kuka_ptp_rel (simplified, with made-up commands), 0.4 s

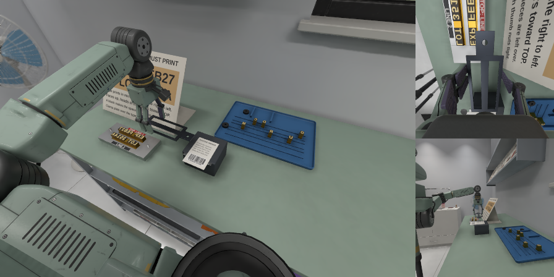R joints -96 105 77 96 75 101 92, 581 360 939, 1 2 -100, 99 -11 0, 70. Torso joints 589. Base. Head 21 46. Camera 231 28 1319, 64 24 -73, 35 -94 0

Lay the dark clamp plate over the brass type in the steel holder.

PTP_REL {A1 -0.59, A2 -3.27, A3 3.92, A4 -13.14, A5 5.50, A6 -0.93, A7 15.18}
GRIP(60.0)
